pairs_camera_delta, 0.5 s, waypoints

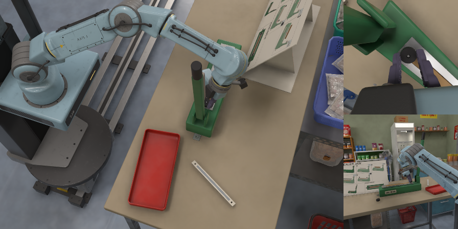R 123 -36 1404, -25 60 76, -54 -74 40, 26. Base. Camera 1329, -3 -46 -89

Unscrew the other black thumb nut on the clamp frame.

position x=+3 y=-13 z=+7 rotation rx=-2.3 ry=-31.8 rz=-60.4 grip=-5 | base forward=+0 left=+0 turn_left=+0.0
